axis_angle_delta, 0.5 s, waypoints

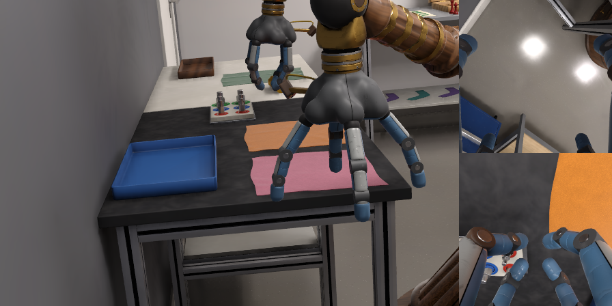R 536 -284 908, 14 0 -99, 69 71 10, 36, tips 0 -28 179, 27 0 179, 0 28 179, -28 0 179. L 473 527 891, 0 0 -100, 0 -100 0, 195, tips 0 110 179, 110 0 179, 0 -110 179, -110 0 179. Base. Camera 644 1527 1255, 1 -96 -28, -100 2 -9

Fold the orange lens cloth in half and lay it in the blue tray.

right position: -5.7 5.1 0.6; rotation: -0.02 1.00 -0.02 8.2; gripper: 3.7; thumb: 0.0 0.0 0.0; index: 0.0 0.0 0.0; middle: 0.0 0.0 0.0; ring: -0.1 0.0 0.0
left position: 0.0 0.0 0.0
base: 0.0 0.0 0.0
